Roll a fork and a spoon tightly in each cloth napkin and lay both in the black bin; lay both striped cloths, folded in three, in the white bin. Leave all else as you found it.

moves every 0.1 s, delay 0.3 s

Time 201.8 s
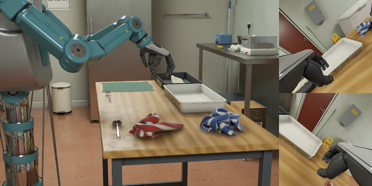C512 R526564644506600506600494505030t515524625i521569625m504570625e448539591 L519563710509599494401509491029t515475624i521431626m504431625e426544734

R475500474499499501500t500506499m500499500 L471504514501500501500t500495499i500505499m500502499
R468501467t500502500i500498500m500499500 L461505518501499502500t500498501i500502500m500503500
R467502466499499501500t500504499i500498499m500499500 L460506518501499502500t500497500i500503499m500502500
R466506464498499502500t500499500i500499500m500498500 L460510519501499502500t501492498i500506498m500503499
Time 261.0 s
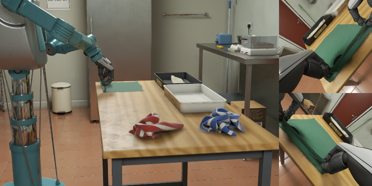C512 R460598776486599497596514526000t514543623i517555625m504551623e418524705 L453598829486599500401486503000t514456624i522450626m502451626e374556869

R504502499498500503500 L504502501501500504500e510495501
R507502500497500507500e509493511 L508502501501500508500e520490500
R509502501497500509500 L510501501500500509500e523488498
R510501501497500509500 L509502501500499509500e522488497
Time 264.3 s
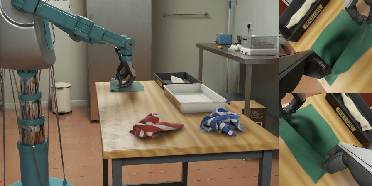C512 R485602778443581485578559521000t515543623i521555626m505552624e441521737 L479602831441581501419441502000t513456624i522450626m502451626e419534854

L499499500
hold
hold
hold
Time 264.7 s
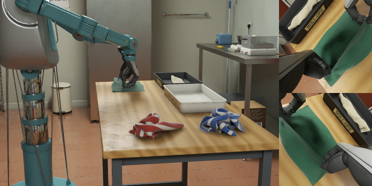C512 R485601778443581485578559521000t515543623i521555626m505552624e442521737 L479601831442581501419442502000t513456624i522450626m502451626e420534854

hold
hold
R501501500501500497500 L501501500500500498500
R500501501501500495500 L500501501500500495500
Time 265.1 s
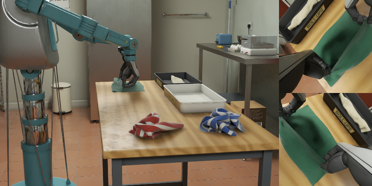C512 R485601778443581485578559521000t515543623i521555626m505552624e442521737 L479601831441581501419441502000t513456624i522450626m502451626e420533854

R499501501501500494500 L499502501500500494500
R499501501502500494500 L499502501500500494500
R499502501502500494500 L500502500500500494500
R500502500502500494500t501508497 L500501500500500494500
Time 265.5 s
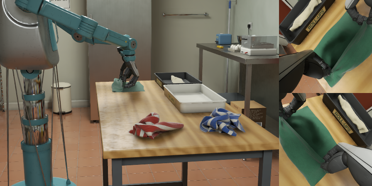C512 R486601779448584486582554521000t515543623i521555626m505552624e442521733 L479601832446584501416446502000t513456624i522450626m502451626e418537857

R500500500501500495500t501503498i500494497m500502500 L500500501500500495500t504483492i497512494m503505496
R501499501t500493500i500503499m500509501 L501500500500500497500t502501498i499496500m502493499
R502500501500500498500t500486502i500510500m500513502 L502500500500500498500t502514500i499488500m501486499
R503500500501500498500t500485502i500511500 L502500500t503517501i500485500
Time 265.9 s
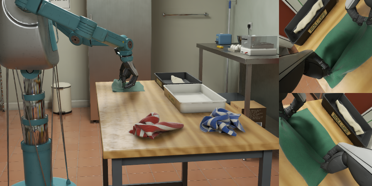C512 R486602779455589488586546523000t515543623i521555626m505552624e441522728 L480602832453588501412453502000t513456624i522449626m502451626e414541860

R502500500t500490501 L502500501500500498500t502515501i500487499m501490500
R502499500501500499500t500496500i500503500 L502499501t500506500i500495499m501495500
R502499501501500498500 L502500501500500498500t500501500i500499500
R503500500500500498500t500499500i500501500m500502500 L503500500500500498500t500502500i500498500m500497500
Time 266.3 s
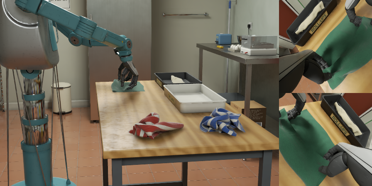C512 R487602779457590489587544523021t515529625i521565625m505565626e441522727 L481602832456590501410456502020t515471624i521435625m503437625e413542860

R504500500501500496500t500496500i500503500m500504500 L504500500500500496500t500503500i500497500m500496500
R504500501502500493500 L505500500500500493500i500497500
R505500500502500492500 L505500501500500492500
R505501500502500492500i500501500 L505500501500500492500
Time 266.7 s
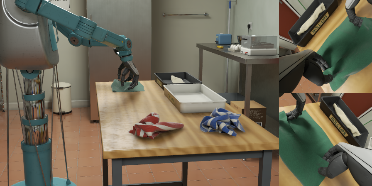C512 R488602779461591490588541523025t515527624i521567625m505567626e441522726 L482602832459591501409459502026t515474624i521432625m504432625e413542861

R506501500502500492500 L505501501500500492500
R505501501502500493500 L505501501500500492500
R505500501502500493500 L505500501500500492500
R505500501502500492500 L505500501500500492500
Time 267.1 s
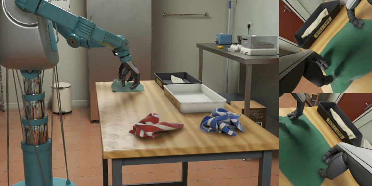C512 R491602780472596492593529524029t515524624i521569625m505569626e440522723 L485602832470595501405470502029t515475624i521431625m504430625e410545863

R505500500503500492500 L505501501500500492500
R505500500503500492500t500498500i500502500m500503500 L505500500500500492500t500504500i500496500m500497500
R506498501502500494500t500492500i500508500m500508500e500498497 L505498500500500494500t500510500i500491500m500491500
R506495503501500496500t500487500i500513500m500513500 L506494499500501495500t500513500i500488500m500488500
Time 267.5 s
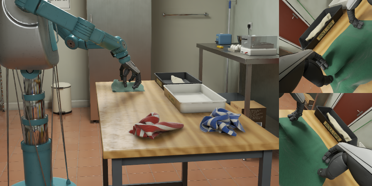C512 R493602780483598495595518525030t515524624i521569625m505569626e439524720 L487602833482598501402482502029t515475624i521431625m504430625e407547865

R506494504501500497500 L507494499500500496500
R507494504501500497500 L508495499500500497500
R508495503501500496500 L509496499499500497500
R508496502501500496500 L509496500500500497500
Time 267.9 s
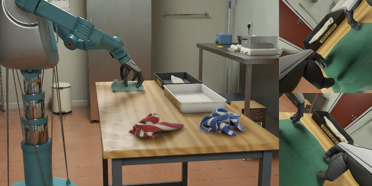C512 R496601781490599497596511525052t515513624i521581625m504581626e439523719 L490601832490599501401490502052t515487624i521419625m504419625e406548865

R508498502501500497500 L509497500500500496500
R509499502501500497500 L509498500500500496500
R509500502501500497500 L509500500500500496500
R509500501500500497500 L509500501500500497500
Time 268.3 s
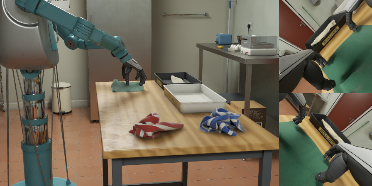C512 R500599782495600499597505525056t515511624i521582625m504583626e440523720 L494599832494600500400494502056t515489624i521418625m504418625e407547865

R509500501500500496500 L509500501500500497500
R508500502501500496500 L508501501500500497500
R505501501 L505501501
L502500501500500499500
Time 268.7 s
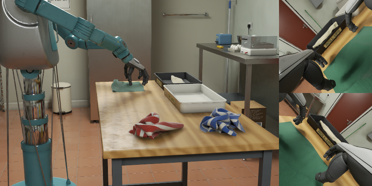C512 R504599783500600499597501526056t515511624i521582625m504583626e440523722 L498599832499600500400499502056t515489624i521418625m504418625e408546864

hold
hold
hold
hold
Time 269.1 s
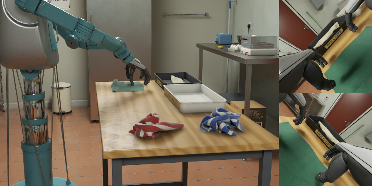C512 R505599783502600500597498525056t515511624i521582625m504583626e439524722 L500599833501600500400501502056t515489624i521418625m504418625e408546863

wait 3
R499503501 L500504499
R499507502 L501507498
R498509502 L501509498
R498509501 L501509498
R498509502 L501509498
R499508502 L501508498
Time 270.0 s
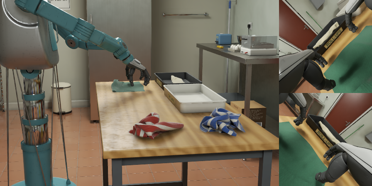C512 R505601783502600500597499525056t515511624i521582625m504583626e439525724 L500601832501600500400501502056t515489624i521418625m504418625e409546862

R499506501 L501506499
R499504500 L500504499
hold
L500501500
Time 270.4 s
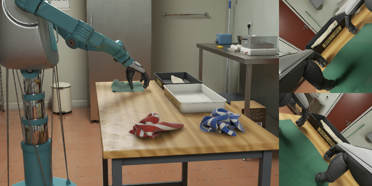C512 R504605784501600500597499525056t515511624i521582625m504583626e438527725 L500605831501600500400501502056t515489624i521418625m504418625e409545861

Lt500500501
hold
Rt500502500i500498500m500497499 Lt501497500i500502500m500502500
R501501500t500506500i500497500m500498499 L501501500t501495500i500503500m500501500
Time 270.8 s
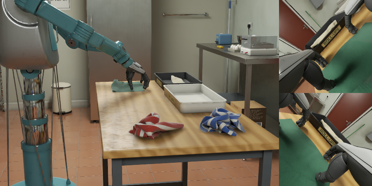C512 R504605784501600500597499525056t515512624i521582625m504583626e438527725 L500605831501600500400501502056t515489624i521418625m504418625e409545860

R502501501t501511499i500494499m500497499 L502501500t500498500i500502500m500502500
R504501501t501519497i500490499m500495499 L503501500t500497500i500502500
R504501501t502526494i499484497m500491498 L503501500t501490499i500507500m500504500
R503501501t502523494i499485497m500490498 L503501501t500495500i500504500m500504500
R503500501t501513497i500490498m500491499 L503501501t500496500i500505500m500505500
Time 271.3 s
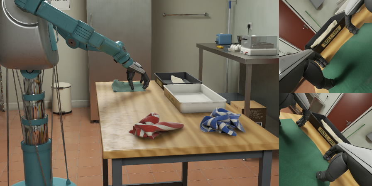C512 R505605784501600500597499525040t515522623i521576625m504579625e438527726 L501605831501600500400501502052t515487624i521420625m504420625e410545860

R503500501t498482505i501508503m500501502 L503501500t499500500i500501500m500501500
R503500501t498481506i501509503m500501502 L503501500t500489498i500507499m500503499
R503500501 L503501501t502478495i500513497m500506498
R503501500t500497501i500500501m500499501 L503501500t502473493i500517496m500509498
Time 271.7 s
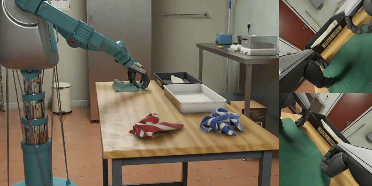C512 R506605785501600500597499525013t516538620i521564623m505569624e438527727 L502605831501600500400501502042t515482624i521426625m504424625e411544859

R502501500t500502500i500499500m500501500 L503500500t502479494i499514496m500509498
R502501500t500509498i500495499m500499499 L503500500i499509498m500507499
R503501501t501518496i499490498m500495499 L504500500t500494498i500506499m500506499
R503501501t502523493i499486496m500492498 Lt501493498i500508498m500505500
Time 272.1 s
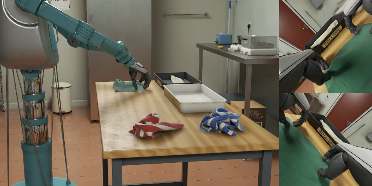C512 R507605785501600500597499525030t515525624i521569625m504571625e439527728 L503605831501600500400501502004t517457618i521443621m504433623e412543858

R503500501t502520493i499487496m500492498 L503500500t501492498i500509498m500505500
R502500501t501514494i500490496m500493498 L503500500t501491497i500510497m500504500
R503500501t501509497i500493498 L503499500m500504500
R503500501t501506498 L502500500t501489496i499511496m500503500
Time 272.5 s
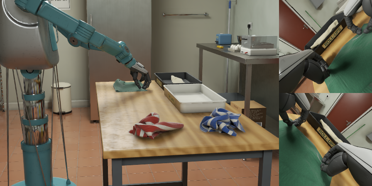C512 R508605785501600500597499525000t517547619i520557622m505563623e439527730 L504605831501600500400501502000t517456619i521443623m504440622e413542858

R503499501t499486506i500504503m500501503 L503500500i499511496
R502500501t499489506i500503503 L503500500t501488496i499513496m500503500
R503500500t499494504i500501502m500500502 L503500500t501486494i499515495m500503499
R503500501t500501502i500497501m500496501 L503500500t501485494m500503499
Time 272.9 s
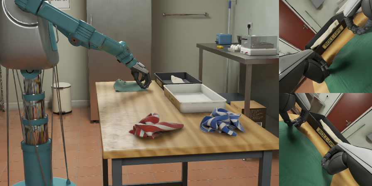C512 R509605785502600500597499526000t516546620i521558623m505560623e439527731 L505605831501600500400501502000t517456620i521443624m504444622e414541857

Rt500504500i500495500 L503500500t501484493i499516494m500503499
R502501500t500505500i500494500m500495500 L503501500t502483493
Rt500506500i500494500m500494500 Li499517493m500503499
Ri500494500m500495500 Lt502483492
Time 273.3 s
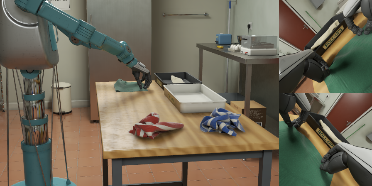C512 R510605786501600500597499525002t515540625i521557626m504558626e439526732 L507605831501600500400501502000t516456621i521443625m504447622e415540856

R501502500t500505500i500493499m500495500 Lt502482492i499517493
R501502500m500494500 Lm501503499
Rt500506498m500498499
Rt502517494i499489496m500497497 L500501500i497518492m500503499
